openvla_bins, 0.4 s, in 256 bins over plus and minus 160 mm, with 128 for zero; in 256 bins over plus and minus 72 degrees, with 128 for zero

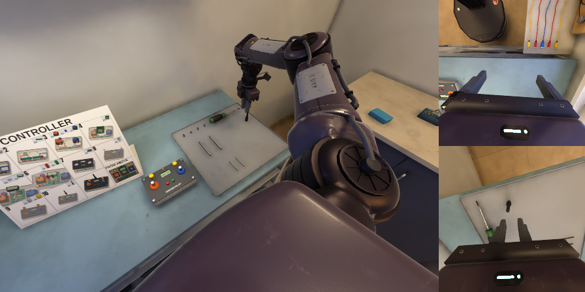R 126 -185 840, 0 62 78, 44 70 -56, 24. L -398 320 278, 0 62 78, -85 41 -33, 110. Base. Head -46 52. Camera 649, 0 -62 -79

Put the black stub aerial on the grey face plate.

141 125 144 128 124 123 57 128 128 128 128 128 128 255 128 128 128 128 128
